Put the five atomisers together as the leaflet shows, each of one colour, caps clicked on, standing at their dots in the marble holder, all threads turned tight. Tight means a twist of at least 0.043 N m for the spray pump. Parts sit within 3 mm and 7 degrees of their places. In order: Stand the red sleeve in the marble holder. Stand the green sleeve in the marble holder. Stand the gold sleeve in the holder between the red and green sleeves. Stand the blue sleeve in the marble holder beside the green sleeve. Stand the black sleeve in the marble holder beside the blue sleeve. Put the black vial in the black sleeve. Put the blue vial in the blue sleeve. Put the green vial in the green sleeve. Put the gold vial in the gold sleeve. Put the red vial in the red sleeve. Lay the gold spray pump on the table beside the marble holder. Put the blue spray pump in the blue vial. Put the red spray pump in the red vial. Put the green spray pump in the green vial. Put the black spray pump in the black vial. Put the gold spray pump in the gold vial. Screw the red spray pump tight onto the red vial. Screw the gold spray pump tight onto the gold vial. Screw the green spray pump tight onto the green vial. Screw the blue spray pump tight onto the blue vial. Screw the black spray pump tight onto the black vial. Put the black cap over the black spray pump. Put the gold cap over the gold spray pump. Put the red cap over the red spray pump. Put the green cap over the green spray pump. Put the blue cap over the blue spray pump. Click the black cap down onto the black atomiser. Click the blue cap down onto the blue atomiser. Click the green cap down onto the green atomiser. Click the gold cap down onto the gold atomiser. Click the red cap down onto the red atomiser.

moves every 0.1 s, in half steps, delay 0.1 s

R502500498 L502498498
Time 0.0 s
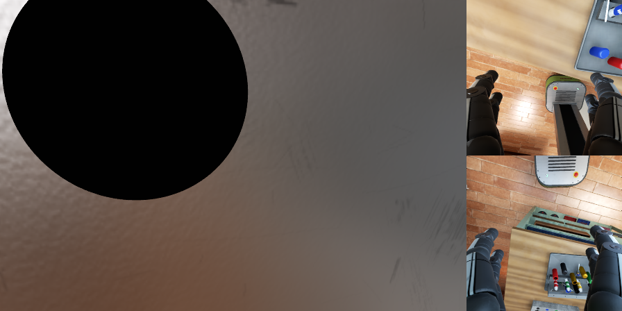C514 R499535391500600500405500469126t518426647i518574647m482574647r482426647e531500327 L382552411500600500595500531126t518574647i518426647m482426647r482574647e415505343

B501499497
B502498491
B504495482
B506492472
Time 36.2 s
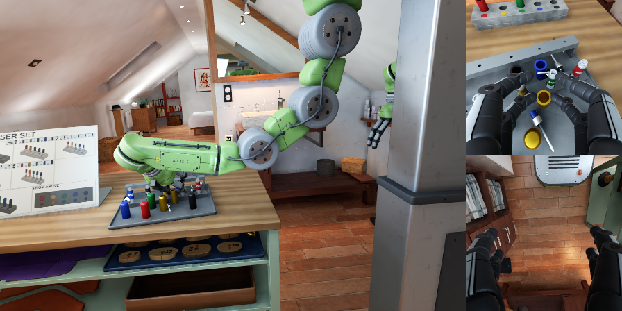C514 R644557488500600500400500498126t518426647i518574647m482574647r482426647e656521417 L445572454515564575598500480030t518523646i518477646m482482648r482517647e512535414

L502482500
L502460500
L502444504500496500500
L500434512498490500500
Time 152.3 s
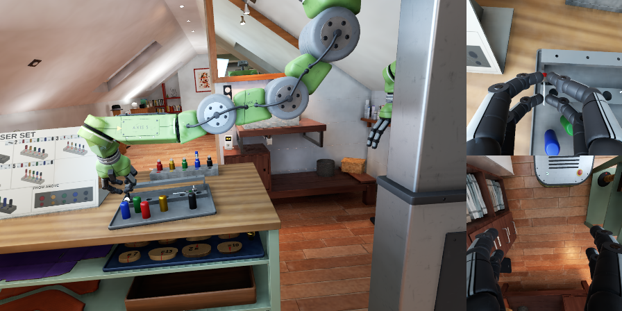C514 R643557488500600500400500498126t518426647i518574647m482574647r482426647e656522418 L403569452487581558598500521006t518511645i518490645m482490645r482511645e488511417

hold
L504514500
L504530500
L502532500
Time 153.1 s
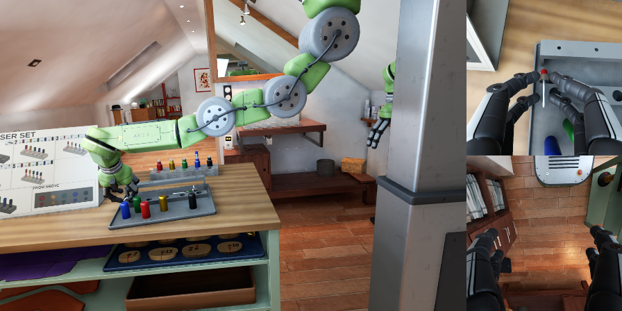C514 R643557488500600500400500498126t518426647i518574647m482574647r482426647e656522418 L403576452487581558598500521012t518515646i518486647m482486647r482514647e488513417

L504498500
hold
Lm500506500r500494500
hold
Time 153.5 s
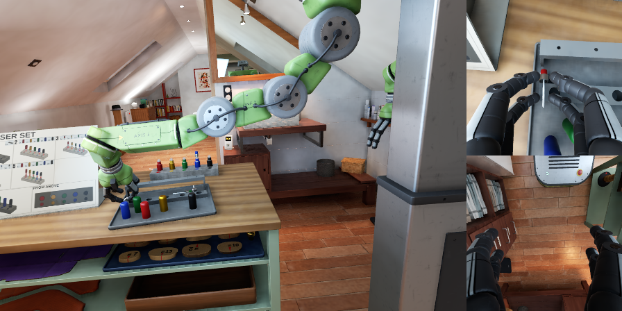C514 R643557488500600500400500498126t518426647i518574647m482574647r482426647e656522418 L403576452487581557598500521012t518515646i518486647m482486647r482514647e488513417

hold
hold
hold
hold
Lr500498500
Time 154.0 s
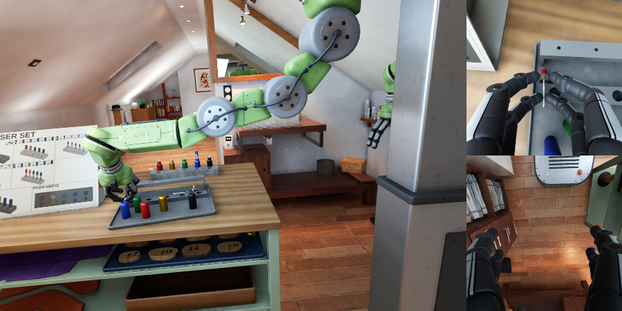C514 R643557488500600500400500498126t518426647i518574647m482574647r482426647e656522418 L403576452487581558598500521013t518515646i518486647m482491647r482509647e488513417

Lm500502500
Lm500503499r500497499
Lr500496498
Lm500503499
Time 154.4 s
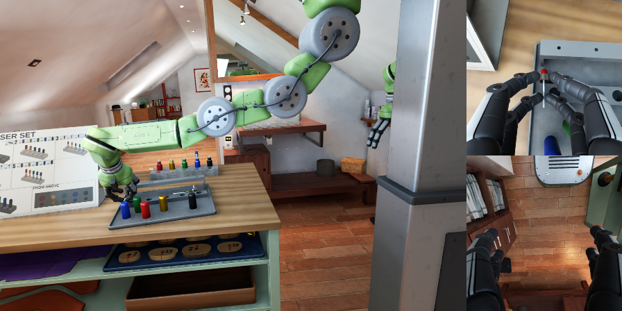C514 R643557488500600500400500498126t518426647i518574647m482574647r482426647e656522418 L403576452487581558598500521013t518515646i518486647m482492647r482508647e488513417

hold
Lm500503498r500497498
Lm500499499r500504499
Lm500496499r500508499
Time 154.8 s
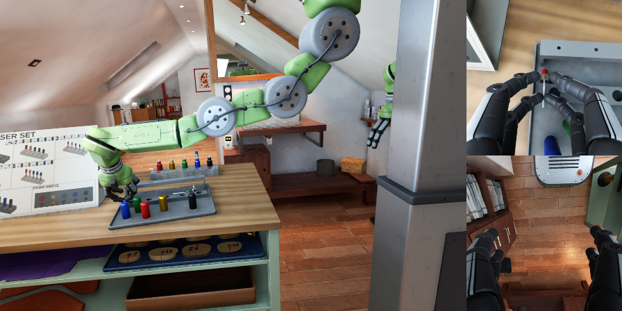C514 R643557488500600500400500498126t518426647i518574647m482574647r482426647e656522418 L403576452487581558598500521012t518515646i518486647m482492647r482508646e488513417

Lm500493500
Lr500506501
Lm500498501r500501501
Lr500499501
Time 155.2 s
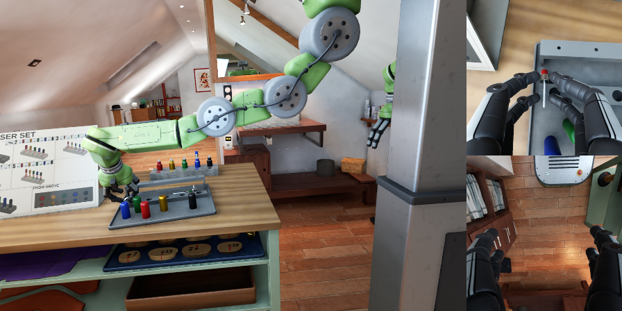C514 R643557488500600500400500498126t518426647i518574647m482574647r482426647e656522418 L403576452487581558598500521012t518515646i518486647m482486647r482515646e488513417

hold
Lr500498500
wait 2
L502500498
L502502498
hold
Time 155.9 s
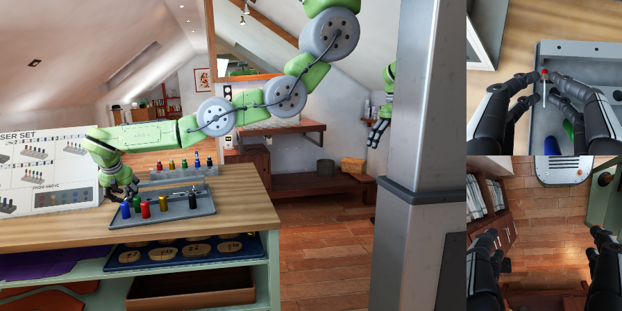C514 R643557488500600500400500498126t518426647i518574647m482574647r482426647e656522418 L403577452487581558598500521013t518515646i518486647m482487647r482513646e488513417

hold
L502498498
hold
Lm500507499r500493500
Lr500493500
Lr500494499
Lm500503499
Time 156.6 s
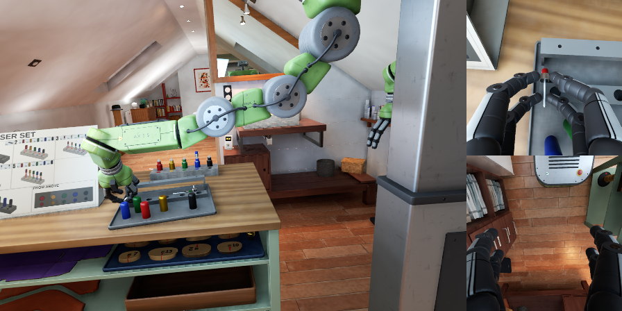C514 R643557488500600500400500498126t518426647i518574647m482574647r482426647e656522418 L403577452487581558598500521013t518515646i518486647m482491646r482509647e487513417

Lm500505498r500495498
Lm500507497r500494497
Lm500509496r500492496
Lm500510495r500491495
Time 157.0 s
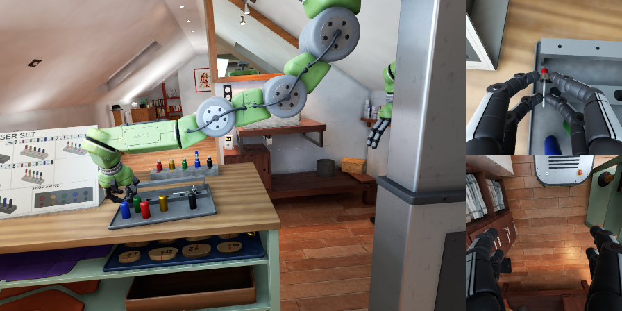C514 R643557488500600500400500498126t518426647i518574647m482574647r482426647e656522418 L403577452487581558598500521012t518515646i518486647m482492646r482508646e487513417

Lm500511495r500490495
Lm500512494r500489494
hold
hold
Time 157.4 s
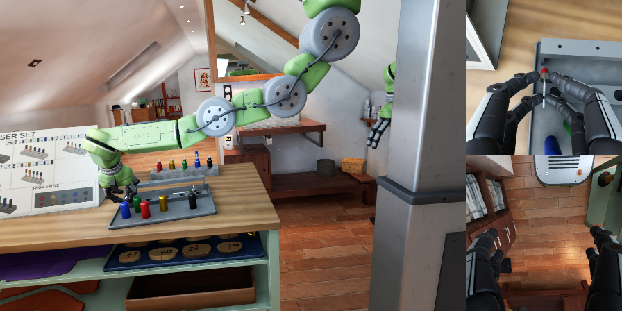C514 R643557488500600500400500498126t518426647i518574647m482574647r482426647e656522418 L403577452487581558598500521012t518515646i518486647m482493645r482507645e487513417

L504478500
L504458500
L502440498500500498500
L506430502
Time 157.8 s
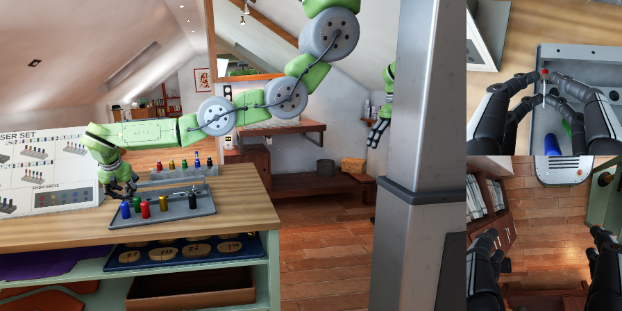C514 R643557488500600500400500498126t518426647i518574647m482574647r482426647e656522418 L403573452487581557598501521012t518515646i518486647m482493645r482507645e488513417

L524430517498508500500
L547444539496516500500
L570464562496522500500e537514529
L588488576496526498500e545526535
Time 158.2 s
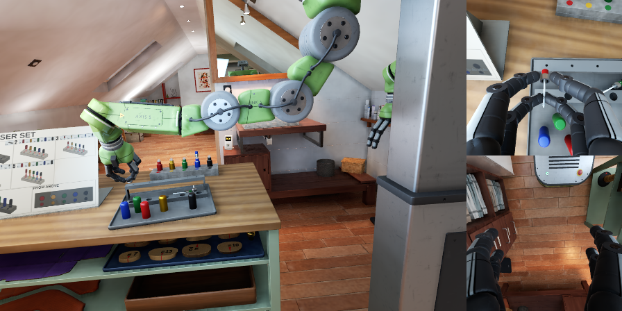C514 R643557488500600500400500498126t518426647i518574647m482574647r482426647e656522418 L410558458491582556599501514013t518515646i518486647m482493645r482507645e494511421

L596504582496530498500e547528535
L598510581498534498500
L600512577498536498500
L604514573498536498500
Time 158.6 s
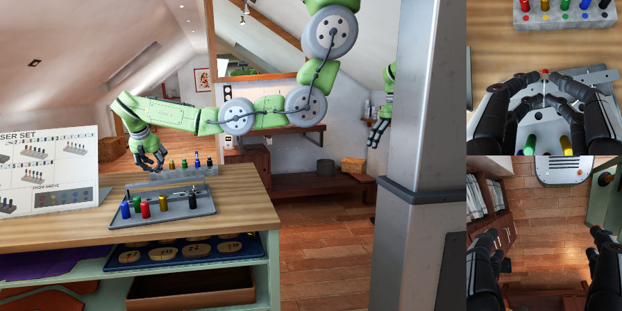C514 R644557488500600500400500498126t518426647i518574647m482574647r482426647e656522417 L428558473502584555600501495013t518515646i518486647m482493645r482507645e502516426

L608514571500536498500
L610514567502536498500
L612512563502536496500
L612512557502536496500
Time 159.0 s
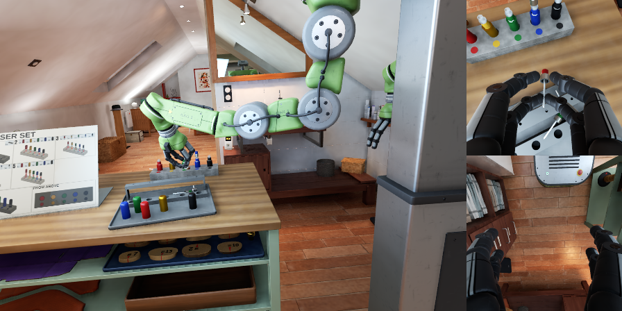C514 R643557488500600500400500498126t518426647i518574647m482574647r482426647e656522418 L454562490518584551594501466013t518515646i518486647m482493645r482507645e516520433

L609514551504534496500e544518513
L605516545504530496500e544522509
L595516542504526496500
L585520536504522496500
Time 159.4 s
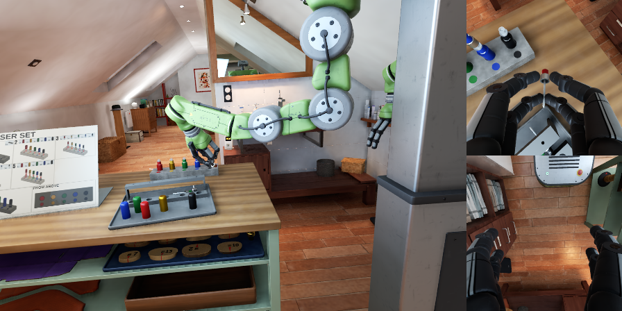C514 R643557488500600500400500498126t518426647i518574647m482574647r482426647e656522418 L477565501530583547584500446013t518515646i518486647m482493645r482507645e526524435

L573526528504520498500
L559532522504516498500
L536538513504510498500
L516540506502506498500
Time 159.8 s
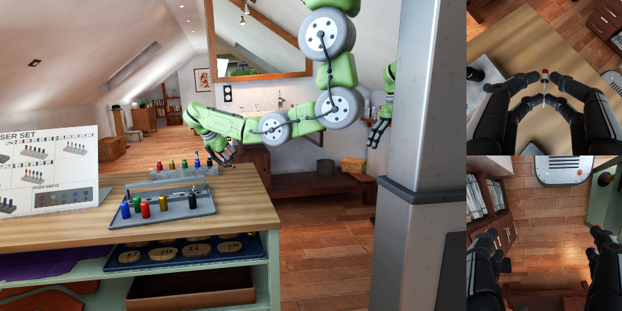C514 R644557488500600500400500498126t518426647i518574647m482574647r482426647e656522418 L490570507537582544577500436013t518515646i518486647m482493645r482507645e530527436

L508536502
L504528498500502500500
L502514496
hold
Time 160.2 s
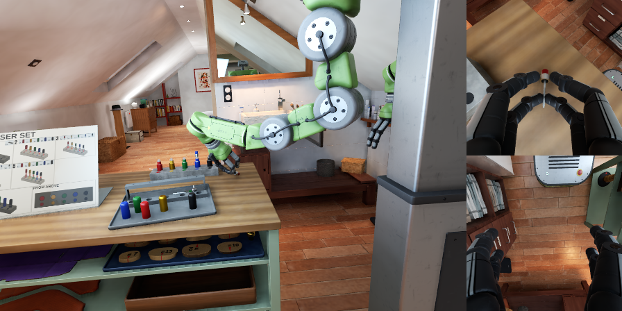C514 R643557488500600500400500498126t518426647i518574647m482574647r482426647e656522418 L492579507539581543574500433013t518515646i518486647m482493645r482507645e531530436

hold
hold
hold
Lm500501500r500499500
Lm500501500r500499500
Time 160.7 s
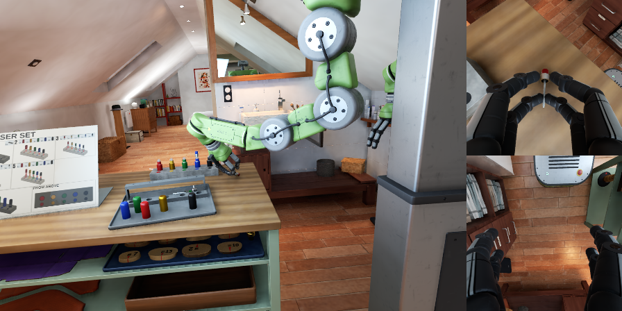C514 R644557488500600500400500498126t518426647i518574647m482574647r482426647e656522418 L492579507539581543575500433013t518515646i518486647m482493645r482507645e531530436

Lt500501500i500499500m500499500r500501500
Lt500502500i500498500m500499499r500501499
Lt500503500i500497500m500498499r500502499
Lt500504500i500496500m500497500r500502500
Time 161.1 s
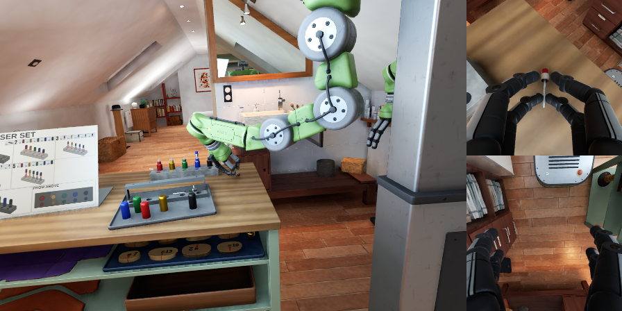C514 R644557488500600500400500498126t518426647i518574647m482574647r482426647e656522418 L492579507539581543575500433016t518516646i518485647m482491645r482509645e531530436

Li500496500m500491501r500508501
Lm500491501r500508501
Lr500507501
Lr500504501
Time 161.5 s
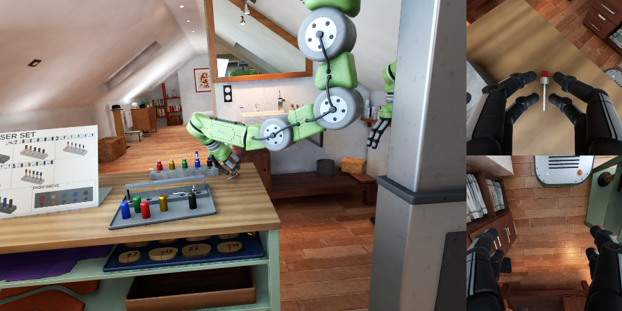C514 R643557488500600500400500498126t518426647i518574647m482574647r482426647e656522418 L492579507539581543575500433022t518519646i518481647m482483646r482517646e531530436

L500490498
L500474498m500499500
L502460498r500501500
L502450498
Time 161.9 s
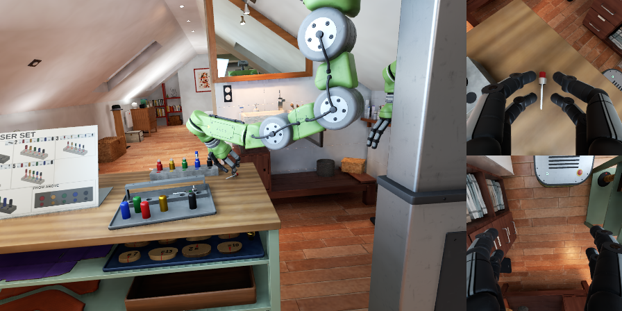C514 R643557488500600500400500498126t518426647i518574647m482574647r482426647e656522418 L492574507539581544575500433023t518519646i518481647m482481646r482518647e531528436

L502458498
L502478498
hold
hold
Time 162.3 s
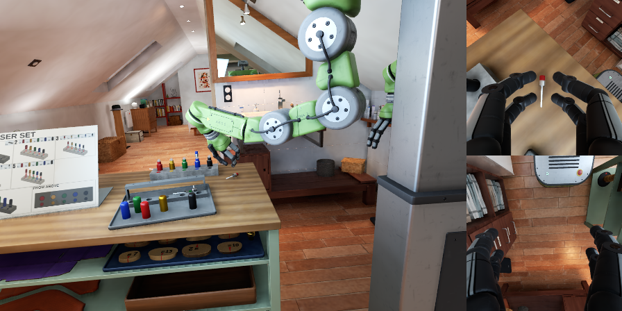C514 R644557488500600500400500498126t518426647i518574647m482574647r482426647e656522418 L492568507539581544575500433023t518519646i518481647m482481646r482519647e531526436

hold
hold
hold
hold
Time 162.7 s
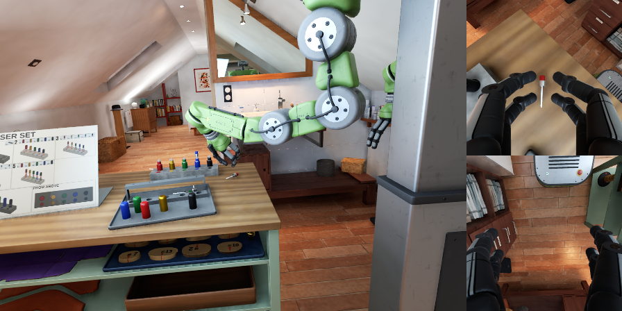C514 R643557488500600500400500498126t518426647i518574647m482574647r482426647e656522418 L492569507539581543575500433023t518519646i518481647m482481646r482519647e531526436

hold
hold
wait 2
L502498498498500502500t500501500i500499500m500499500r500501500
L502500500486500512500t500502500i500498500m500498500r500502500
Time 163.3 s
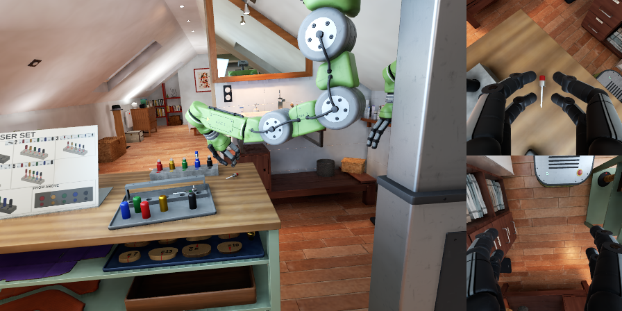C514 R643557488500600500400500498126t518426647i518574647m482574647r482426647e656522418 L492569507539581543575500433023t518519646i518481647m482481646r482519647e531526436

L504502504473500527500
L506502506463500535500
L508504506455500541500
L506504508453500543500e519498542
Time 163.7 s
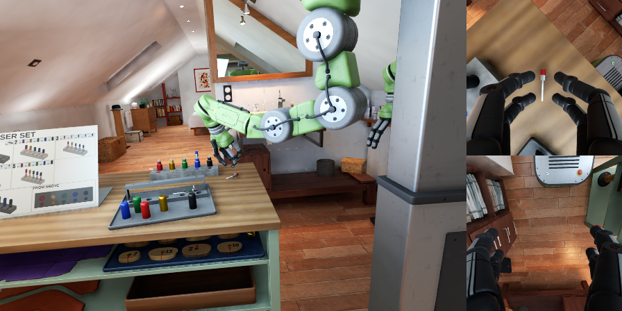C514 R643557488500600500400500498126t518426647i518574647m482574647r482426647e656522418 L492570508525593528574500433026t518521646i518479647m482479646r482521647e533525439

L506504508453500543500e517500548
L506506506453500543500
L506506506453500543500
L506508506453500541500
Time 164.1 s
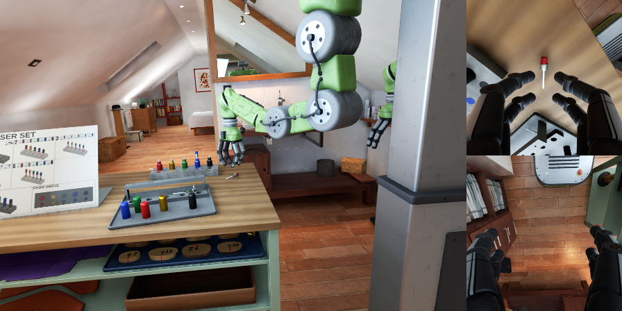C514 R643557488500600500400500498126t518426647i518574647m482574647r482426647e656522418 L492572509493599493574500433027t518521646i518479647m482479646r482521647e537524449

L506508506457500539500
L504512504467502531500
L504516502479502521500
L502512500490500510500
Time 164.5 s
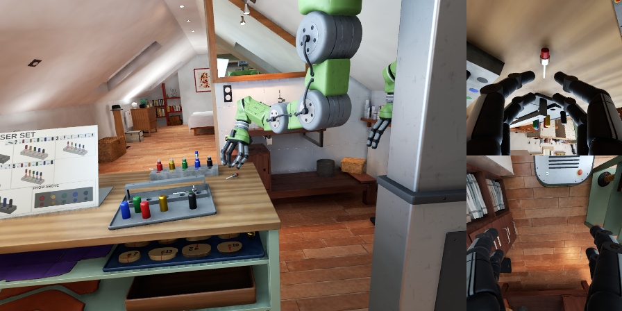C514 R644557488500600500400500498126t518426647i518574647m482574647r482426647e656522417 L493574509466586463574500433027t518521646i518479647m482479646r482521647e541523460

hold
hold
L502498496
hold
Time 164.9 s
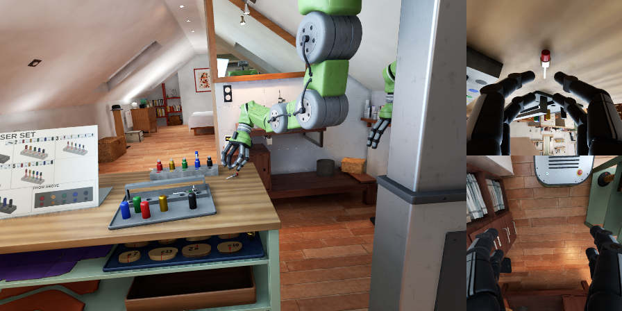C514 R644557488500600500400500498126t518426647i518574647m482574647r482426647e656522417 L493575509462583459574500433027t518521646i518479647m482479646r482521647e541523462

L502500498
L500516498
L502530498498500500500
L502532498
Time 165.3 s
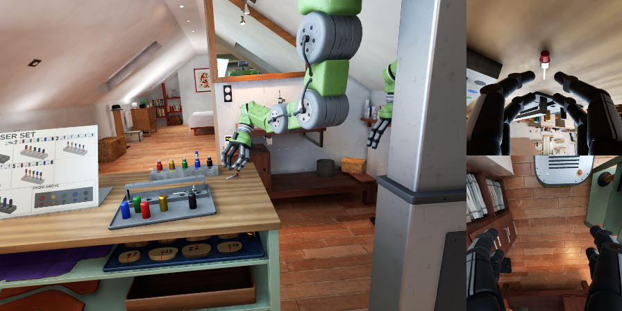C514 R644557488500600500400500498126t518426647i518574647m482574647r482426647e656522417 L493577509462583459574500433027t518521646i518479647m482479646r482521647e541524462

L502524498
L500512498
hold
hold
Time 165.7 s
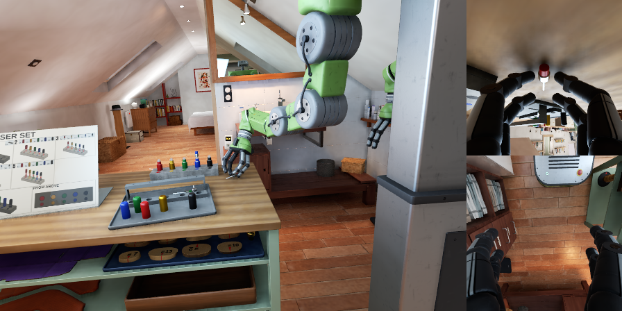C514 R644557488500600500400500498126t518426647i518574647m482574647r482426647e656522417 L493582509463583458574500433026t518521646i518479647m482479646r482521647e541526462

hold
Lt500493500i500511499
hold
Li500511498
Li500512497
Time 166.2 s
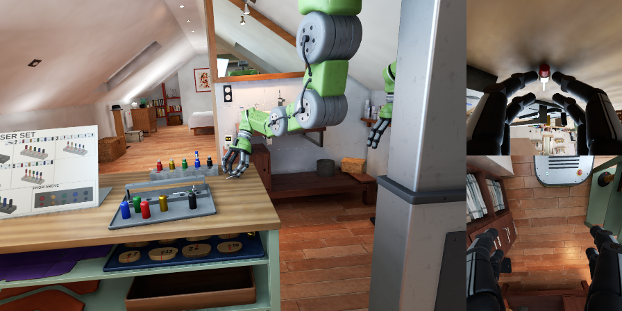C514 R644557488500600500400500498126t518426647i518574647m482574647r482426647e656522417 L493582509463583458574500433014t518516647i518486646m482479646r482521647e541526462

Lt500496500i500512497
Lt500494499
L502500498t500491498
Lt500489497
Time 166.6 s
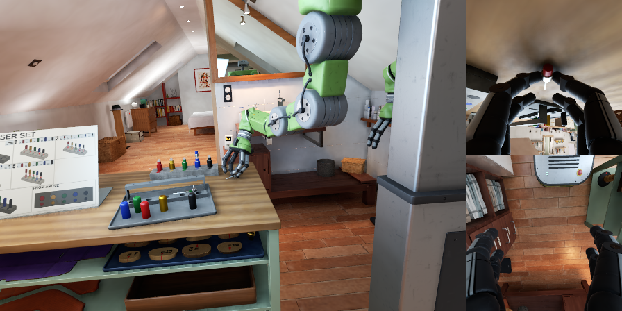C514 R644557488500600500400500498126t518426647i518574647m482574647r482426647e656522417 L493582509462583458574500433012t518517648i518490647m482479646r482521647e541526462

Lt500487495
Lt500486494
hold
hold
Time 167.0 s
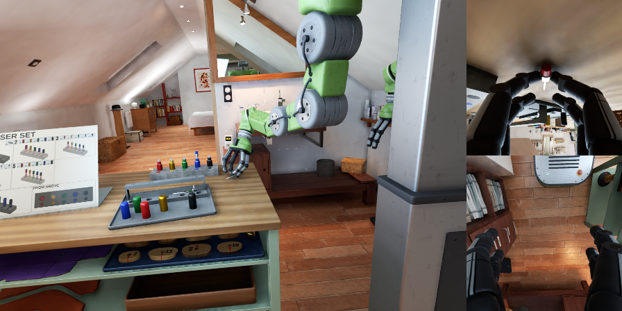C514 R644557488500600500400500498126t518426647i518574647m482574647r482426647e656522417 L493582509463583458574500433011t518514647i518487648m482479646r482521647e541526462

L500482498
L498460498502500500500
L488444498512496504500
L474438499524492507500
